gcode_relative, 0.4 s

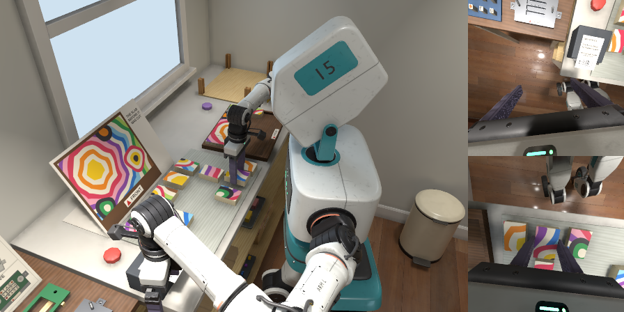R 302 -258 906, 0 0 -100, 34 94 0, 55. L 419 340 1052, 0 0 -100, 0 -100 0, 128. Base. Camera 244 796 1805, 5 -79 -61, -100 -7 1

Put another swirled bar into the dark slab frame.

T1 G91 G1 X-3.3 Y-41.9 Z23.2 A0.1 B-0.1 C-12.7 S45.3
